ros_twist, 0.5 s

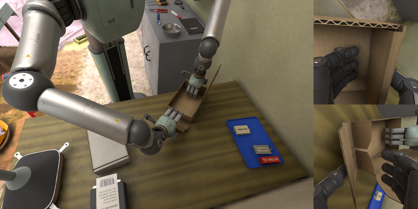R 571 -85 104, -19 77 -60, -13 59 80, 53, tips 0 -37 145, 23 33 147, 0 34 146, -23 33 147. L 496 195 21, -3 11 -99, -24 96 12, 27, tips 0 25 145, 23 -20 145, 0 -19 145, -23 -20 145. Base. Camera 732 -360 674, -40 40 -82, 69 73 2

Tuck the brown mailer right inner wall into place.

right_twist: {linear: {x: -0.040, y: 0.166, z: 0.080}, angular: {x: -0.26, y: -0.07, z: 0.00}}
right_gripper: {position: 0.051}
right_thumb: {thumb_x: 0.000, thumb_y: 0.002, thumb_z: -0.002}
right_index: {index_x: 0.000, index_y: 0.000, index_z: 0.000}
right_middle: {middle_x: 0.000, middle_y: 0.000, middle_z: 0.000}
right_ring: {ring_x: 0.000, ring_y: 0.000, ring_z: 0.000}
left_twist: {linear: {x: 0.000, y: 0.001, z: -0.002}, angular: {x: 0.01, y: 0.01, z: 0.00}}
left_gripper: {position: 0.030}
left_thumb: {thumb_x: 0.000, thumb_y: 0.000, thumb_z: 0.000}
left_index: {index_x: 0.000, index_y: -0.004, index_z: 0.002}
left_middle: {middle_x: 0.000, middle_y: -0.006, middle_z: 0.002}
left_ring: {ring_x: 0.000, ring_y: -0.006, ring_z: 0.002}
cmd_vel: {linear: {x: 0.000, y: 0.000}, angular: {z: 0.000}}
